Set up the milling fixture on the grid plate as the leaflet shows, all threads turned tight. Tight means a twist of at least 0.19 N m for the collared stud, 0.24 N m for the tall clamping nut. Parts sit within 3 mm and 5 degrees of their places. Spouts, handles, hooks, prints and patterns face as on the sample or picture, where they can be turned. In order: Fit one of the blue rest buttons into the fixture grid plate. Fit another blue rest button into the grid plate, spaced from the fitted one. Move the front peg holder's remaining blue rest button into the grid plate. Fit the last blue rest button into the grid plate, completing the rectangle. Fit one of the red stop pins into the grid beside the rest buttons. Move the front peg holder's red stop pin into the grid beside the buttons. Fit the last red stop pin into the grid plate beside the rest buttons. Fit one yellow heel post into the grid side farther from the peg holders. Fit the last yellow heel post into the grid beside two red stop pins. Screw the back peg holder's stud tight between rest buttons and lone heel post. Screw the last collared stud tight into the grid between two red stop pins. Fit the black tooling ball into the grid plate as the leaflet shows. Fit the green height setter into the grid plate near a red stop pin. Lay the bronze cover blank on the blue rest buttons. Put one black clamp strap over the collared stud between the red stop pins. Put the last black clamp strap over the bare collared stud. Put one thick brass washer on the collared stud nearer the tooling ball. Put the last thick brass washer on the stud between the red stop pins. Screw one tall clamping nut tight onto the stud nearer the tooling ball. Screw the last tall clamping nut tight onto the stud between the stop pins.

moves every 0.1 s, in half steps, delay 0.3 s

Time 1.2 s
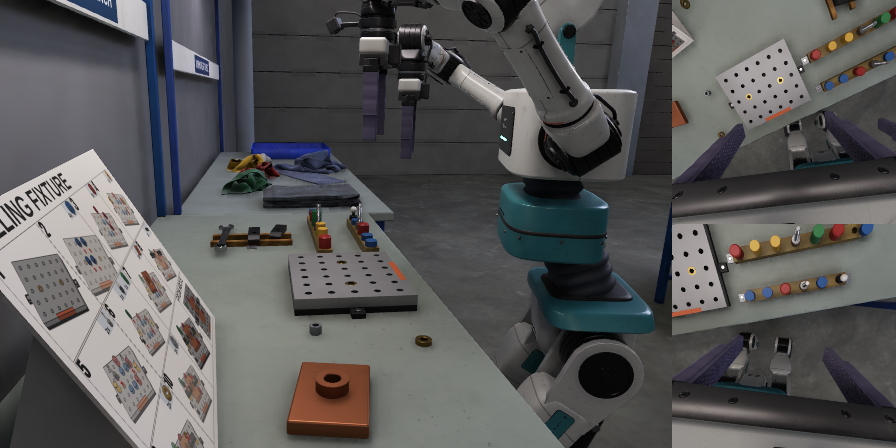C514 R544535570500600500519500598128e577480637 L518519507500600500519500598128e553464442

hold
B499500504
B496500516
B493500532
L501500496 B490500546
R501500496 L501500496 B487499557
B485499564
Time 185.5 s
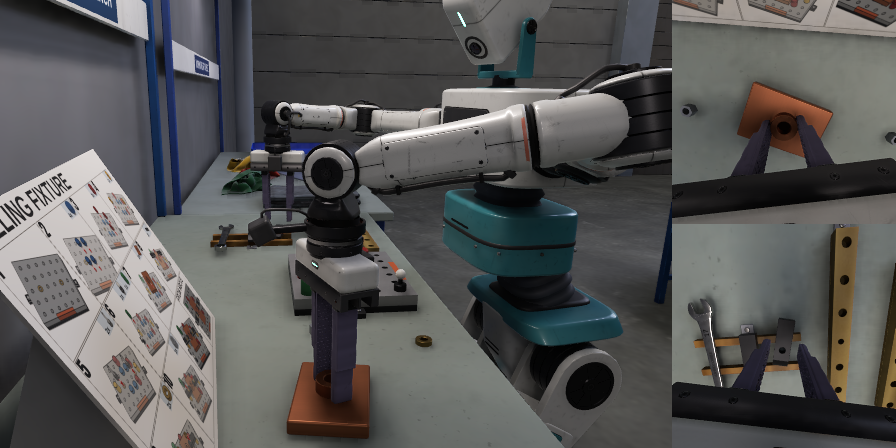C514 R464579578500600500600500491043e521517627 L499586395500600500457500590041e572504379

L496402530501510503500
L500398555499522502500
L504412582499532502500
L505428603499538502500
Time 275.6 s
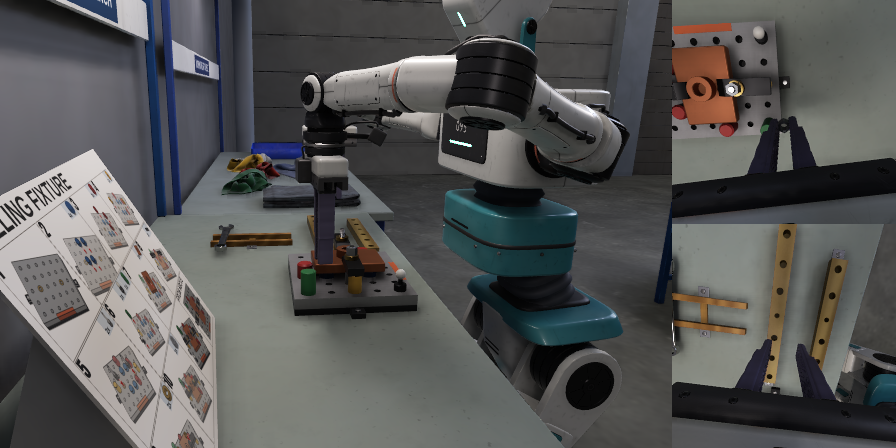C514 R496562571500600500599500512039e531513635 L496565462500600499529500404016e542496400

L516488603502422501500
L516494601502422501500
L516498596502426501500
L514504583500436500500
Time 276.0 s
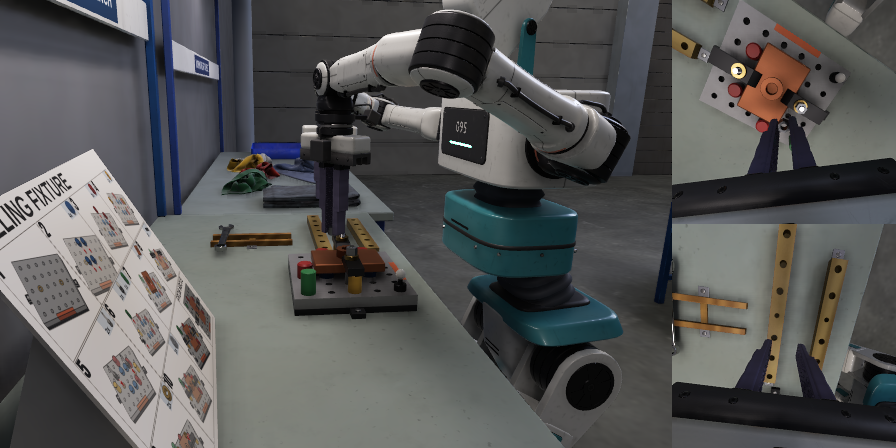C514 R496562571500600500599500512039e531513635 L500560485500600499577500436016e534487415

L511512567502450501500
L506518544502468501500
L503518522502482501500
L502512507
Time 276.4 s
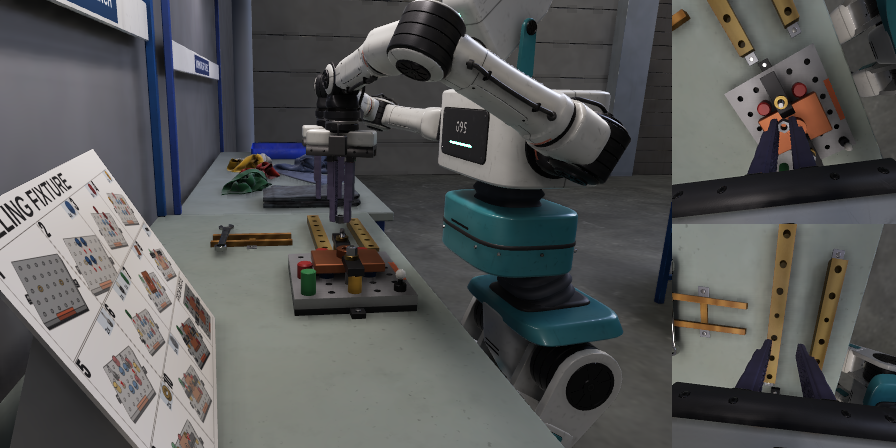C514 R496562571500600500599500512039e531513635 L503561505500600499599500483016e529482434

hold
hold
L500500500
hold
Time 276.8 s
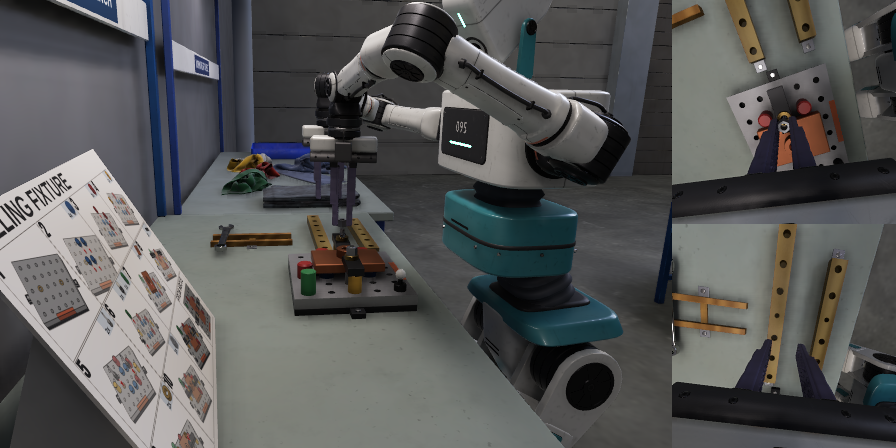C514 R496562571500600500599500512039e531513635 L504564509500600500600500495016e528482439

L500502500
L500504500
L500510500
L500516500
L500518500
L500516500
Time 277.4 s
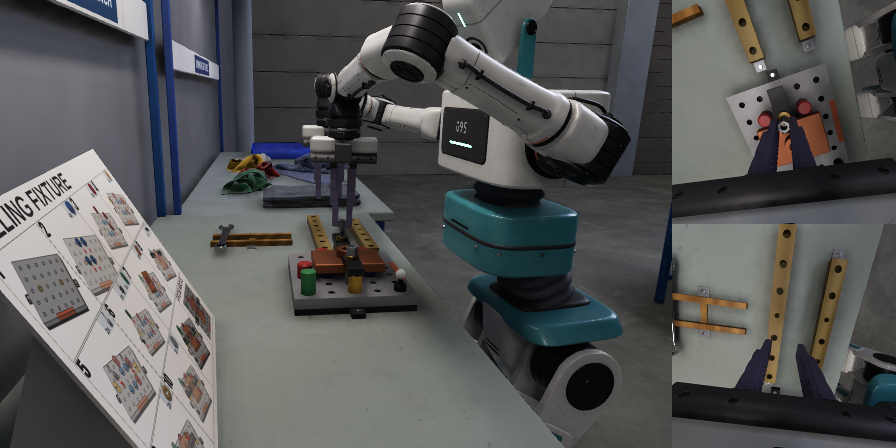C514 R496562571500600500599500512039e531513635 L504564509500600500600500495016e528482439

hold
hold
hold
L500504500500548500500
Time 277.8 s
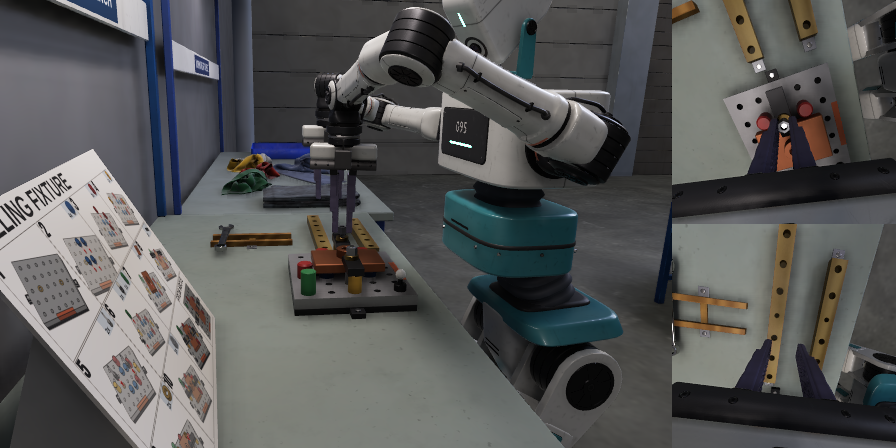C514 R496562571500600500599500512039e531513635 L504568509500600500600500495016e527484439

L500504500500598500500
L500504500500614500500
L500504500498616499500
L500504500498618499500
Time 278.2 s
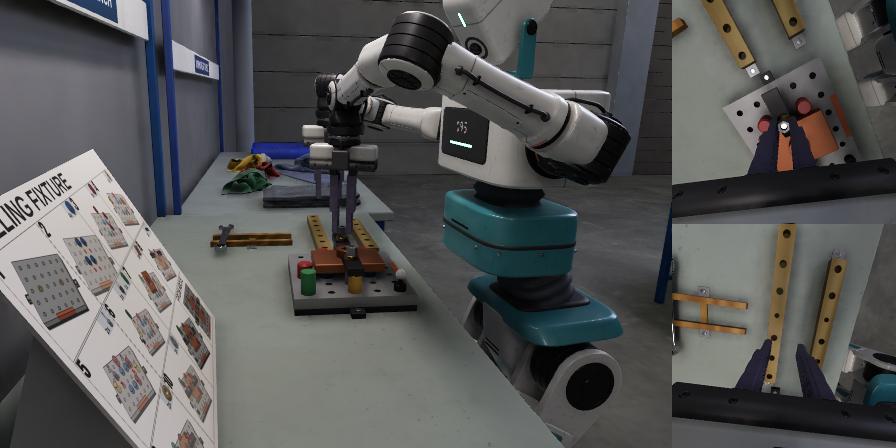C514 R496562571500600500599500512039e531513635 L504568509500600500595500470016e526485439

L500502500500618500500
L500502500500616500500
L500502500500616500500
L500502500500616500500
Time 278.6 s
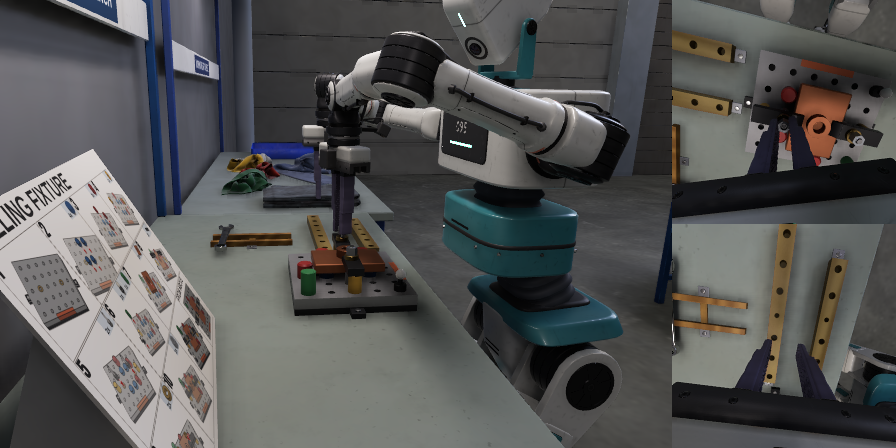C514 R496562571500600500599500512039e531513635 L504568509500600500537500407016e524491437

L500502500500616500500
L500502500500616500500
L500502500500616500500
L500502500500618500500e497514497
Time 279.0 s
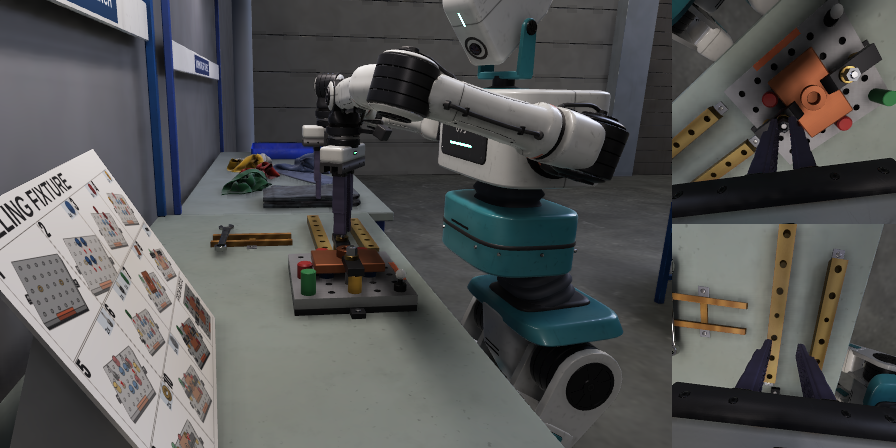C514 R496562571500600500599500512039e531513635 L504568509500600500452500412016e522496436

L500502500500618500500
L500502500500616500500
L500502500500614500500
L498502499500616500500
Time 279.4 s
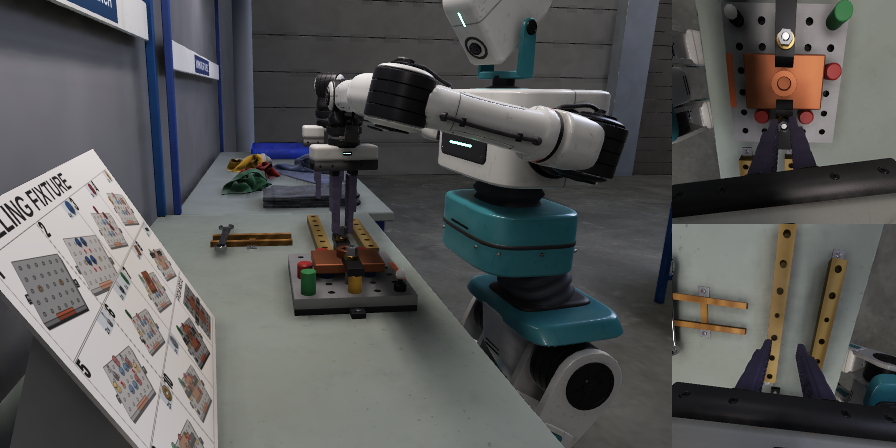C514 R496562571500600500599500512039e531513635 L504568509500600500402500482016e521500436

L498502499500616500500
L498502499500616500500
L498502499500616500500
L498502499500614500500
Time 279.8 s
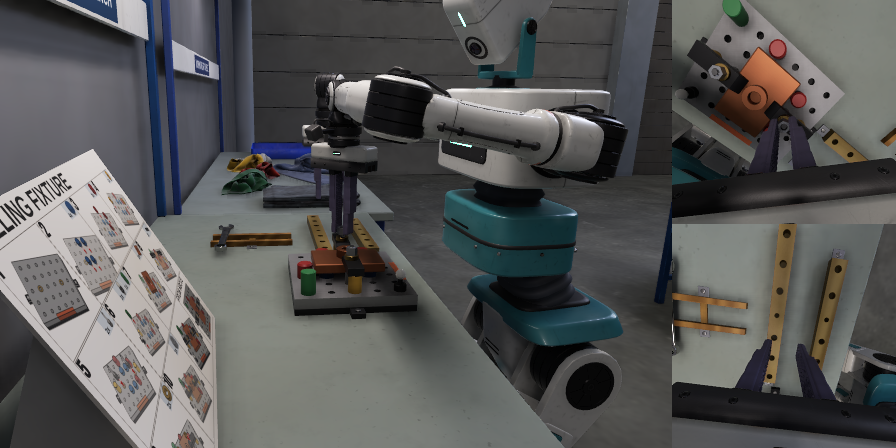C514 R496562571500600500599500512039e532513635 L504568509500600500424500565016e521504436

L498502499500614500500
L498502499500616500500
L498502499500616500500
L500500500500616500500
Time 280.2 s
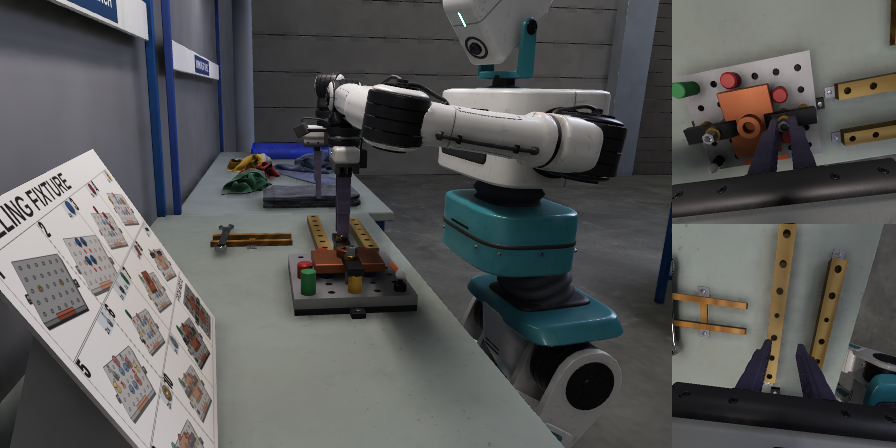C514 R496562571500600500599500512039e532513635 L504568509500600500502500600016e520507436

L500500500500606500510
L500500500500566500500
hold
hold
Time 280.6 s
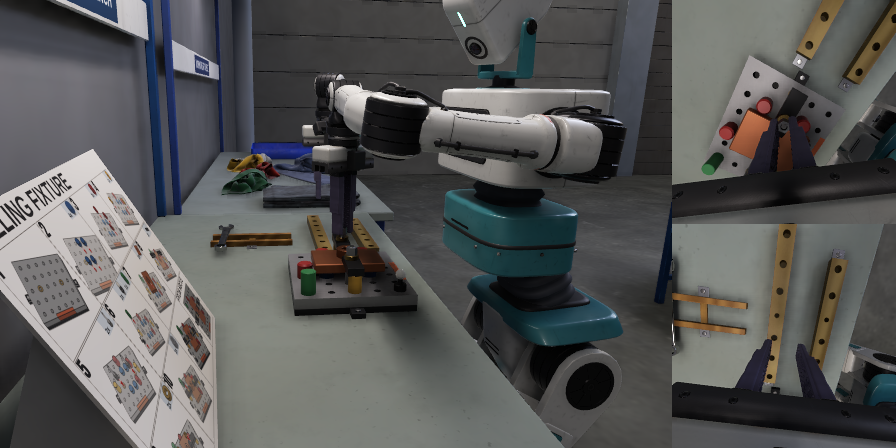C514 R496562571500600500599500512039e532513635 L504568509500600500578500562016e520509436

L500500500500500500500
hold
L500500500500492500500
L500500500500452500500e501488503
L498500499500408500500
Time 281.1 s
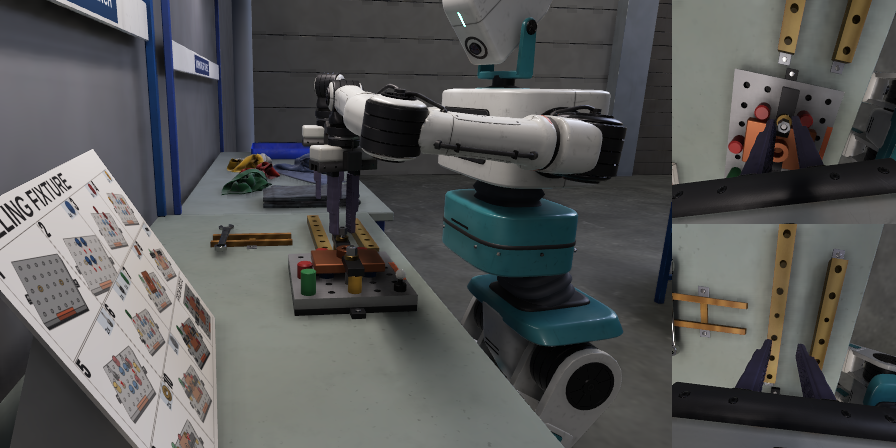C514 R496562571500600500599500512039e532513635 L504568509500600500589500546026e520510436

L498500499500390500500
L500500500500386500500
L500500500500386500500
L500500500500386500500
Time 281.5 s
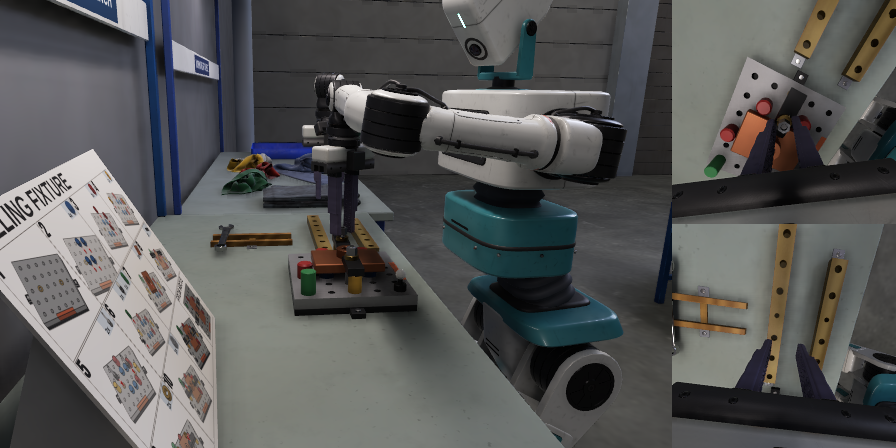C514 R496562571500600500599500512039e531514635 L504568509500600500567500575026e520508436

L500500500500386500500
L500500500500386500500
L500500500500388500500
L500500500502388501500
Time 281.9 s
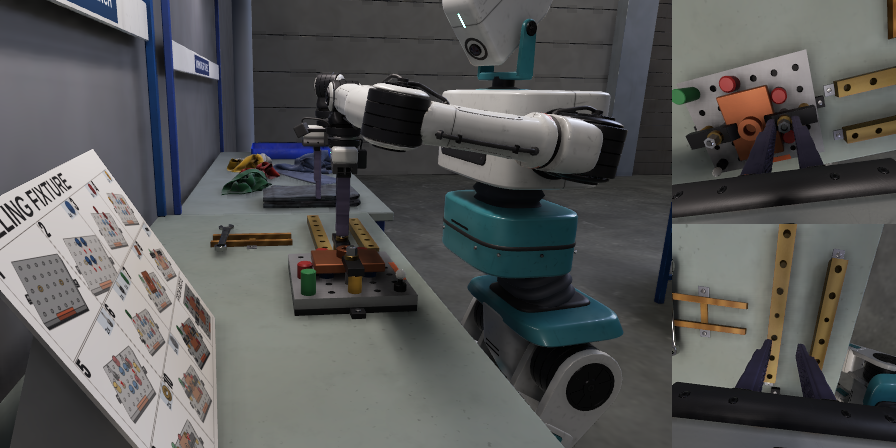C514 R496562571500600500599500512039e531513635 L504568509500600500485500599026e520506436

L500500500502386501500
L500500500500386500500
L500500500500386500500e503478503
L500500500500386500500
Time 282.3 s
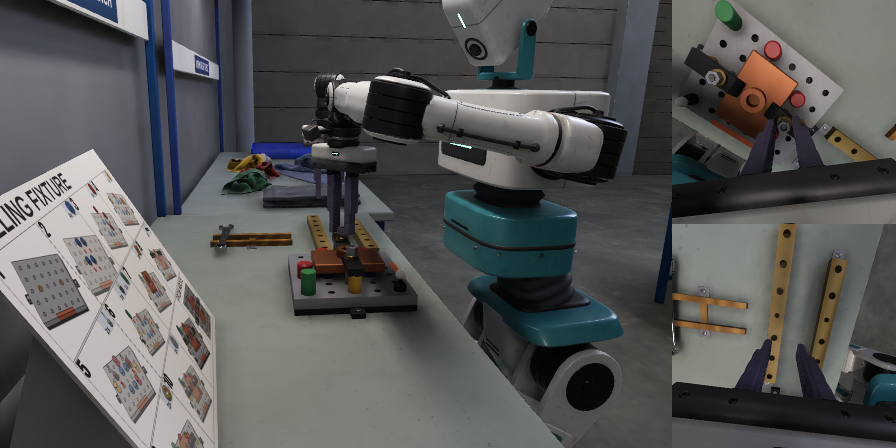C514 R496562571500600500599500512039e531513635 L504568509500600500415500553026e521504436

L500500500500386500500
L500500500500388500500
L500500500500388500500
L502500501500386500500
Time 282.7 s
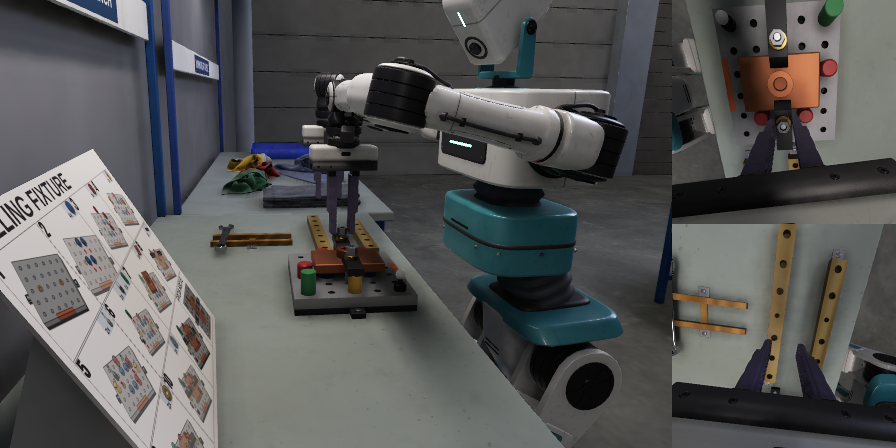C514 R496562571500600500599500512039e531513635 L504568509500600500405500468026e521500436

L500500500500386500500
L500500500500386500500
L500500500500386500500
L500500500499388502500e509472505
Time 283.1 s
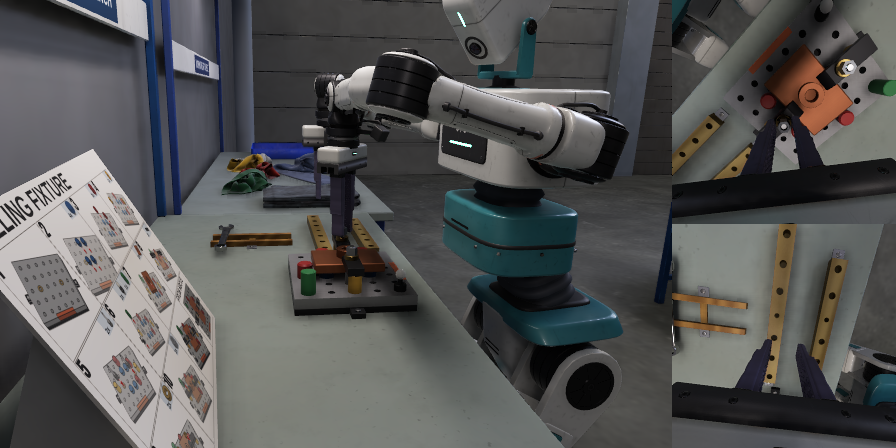C514 R496562571500600500599500512039e532513635 L504568509500600500463500407026e522496436

L500500500500388500500
L500500500500394500474
L500500500500434500500
hold
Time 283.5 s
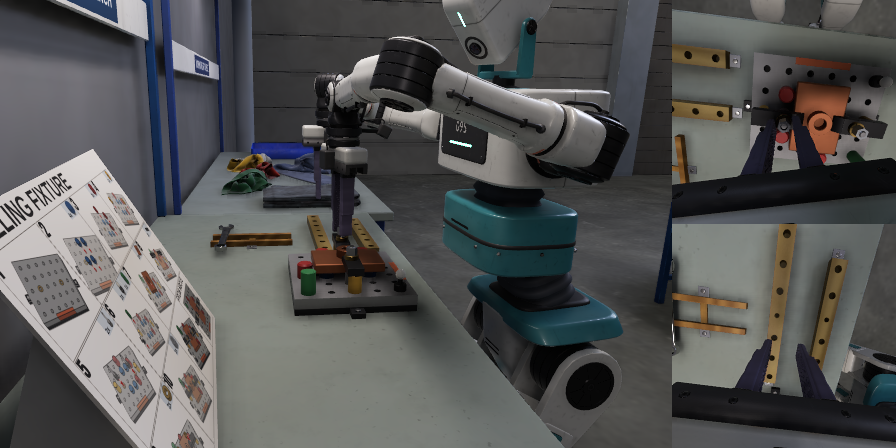C514 R496562571500600500599500512039e532513635 L504568509500600500547500412026e524491437

hold
L500500500500500500500
hold
hold
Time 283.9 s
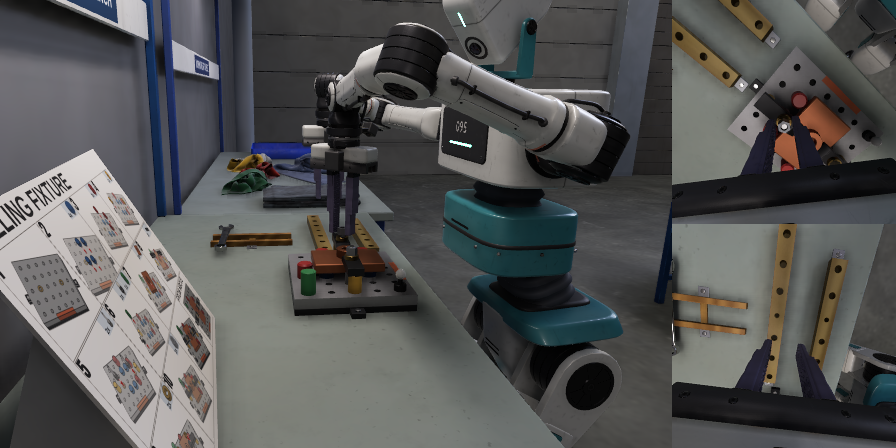C514 R496562571500600500599500512039e531513635 L504568509500600500584500446018e525488438

hold
L500500500500548500500
L500500500500598500500
L500500500500614500500
L500500500500614500500
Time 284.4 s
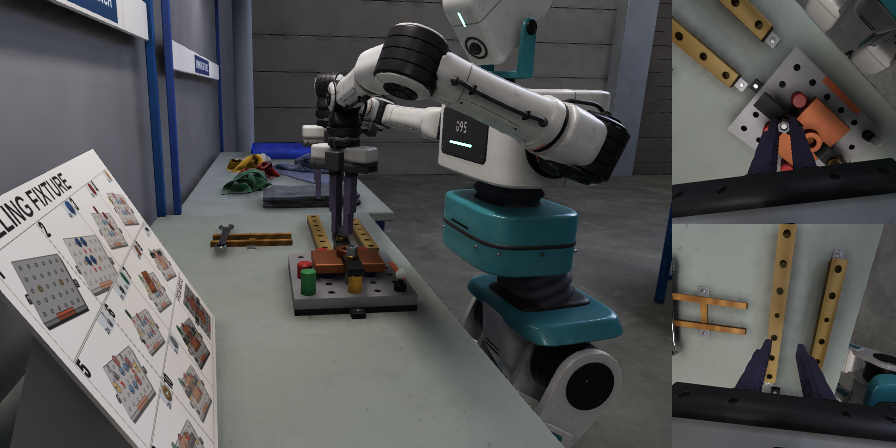C514 R496562571500600500599500512039e531513635 L504568509500600500581500442016e525488438

L500500500500614500500
L500500500498614499500
L500500500498614499500
L500500500500614500500
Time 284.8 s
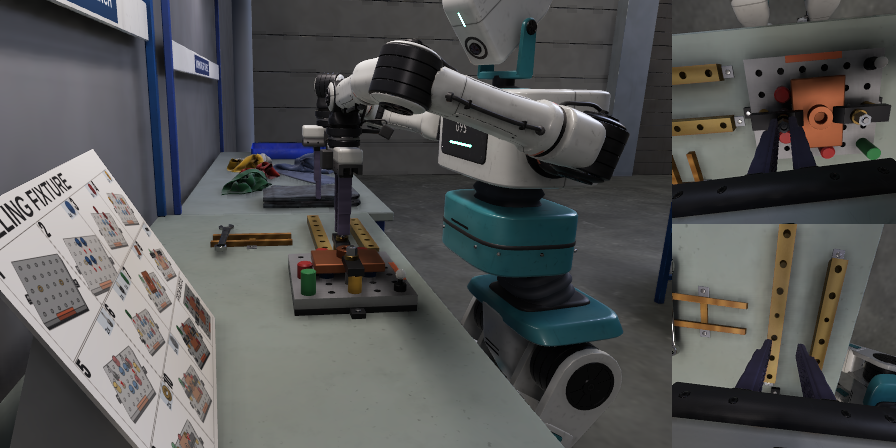C514 R496562571500600500599500512039e531513635 L504568509500600500509500400016e523494437

L500500500500614500500
L500500500500614500500e498510499
L500500500500614500500
L500500500500614500500
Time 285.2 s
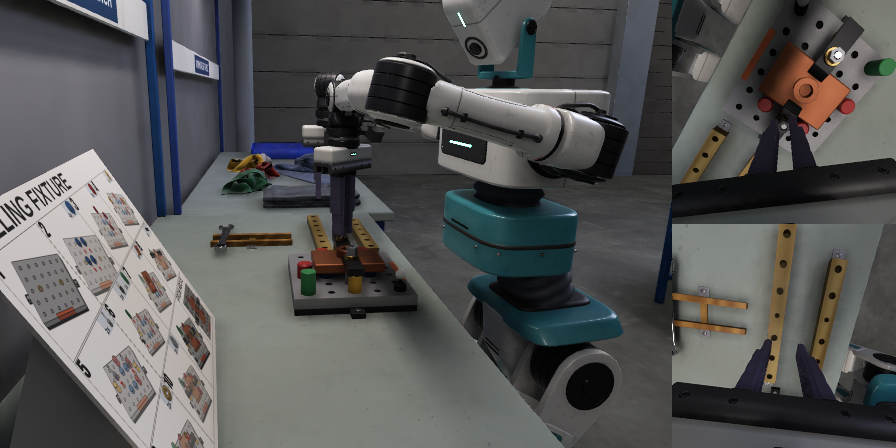C514 R496562571500600500599500512039e532513635 L504568509500600500429500430016e522498436

L500500500500614500500
L500500500500614500500
L500500500500614500500
L498500499500614500500
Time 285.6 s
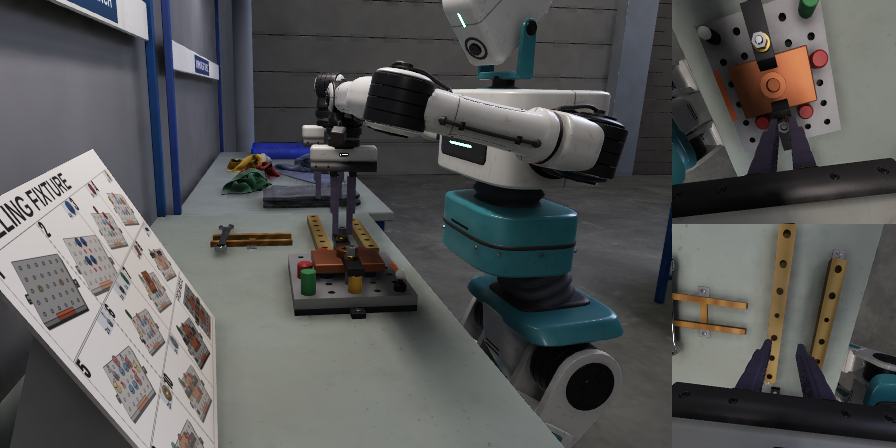C514 R496562571500600500599500512039e531513635 L504568509500600500400500510016e521502436

L498500499500614500500
L498500499500614500500
L498500499500614500500
L500500500500614500500
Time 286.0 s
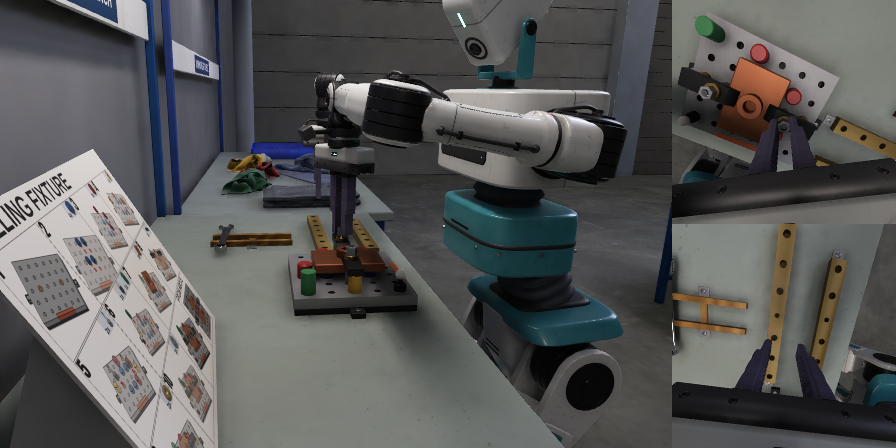C514 R496562571500600500599500512039e531513635 L504568509500600500444500583016e520505436

L500500500500614500500
L500500500500614500500
L500500500500614500500
L500500500500606500510
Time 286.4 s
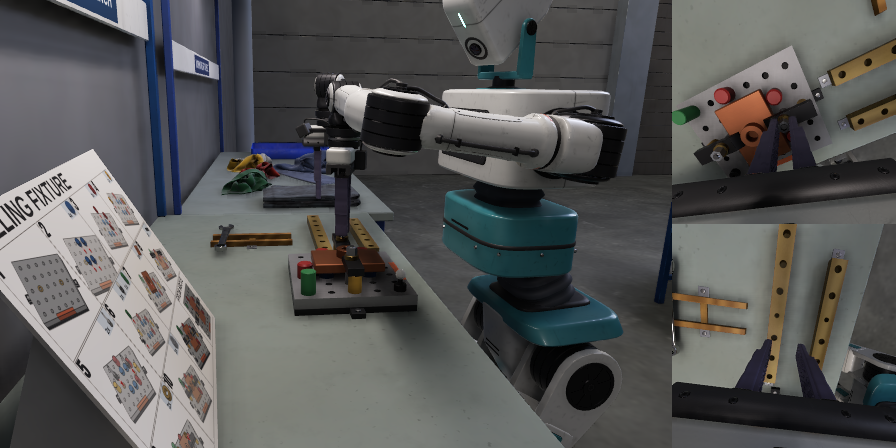C514 R496562571500600500599500512039e531513635 L504568509500600500528500596016e520508436

L500500500500566500500
L500500500500524500500
hold
L500500500500492500500
